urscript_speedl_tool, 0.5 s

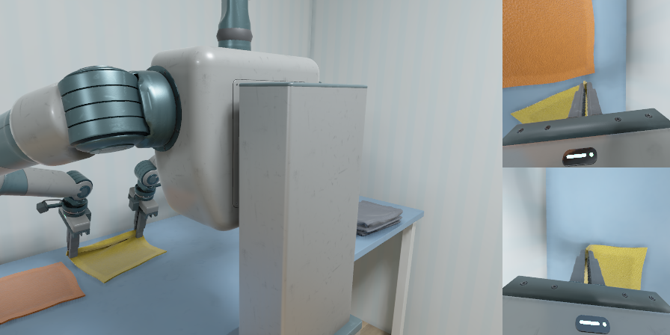R -407 515 1201, -26 93 26, 65 37 -66, 7. L -568 514 1040, -26 93 26, -66 -37 66, 6. Base. Camera 563, 0 22 98, 100 -1 0

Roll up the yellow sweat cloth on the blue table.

speedl(in_tool([-0.001, 0.014, 0.003, 0.55, -0.01, 0.00]), a=5) # right
rq_move(241) # right
speedl(in_tool([-0.001, -0.014, 0.004, -0.55, 0.01, 0.00]), a=5) # left
rq_move(241) # left
set_base([0.000, 0.000, 0.000])
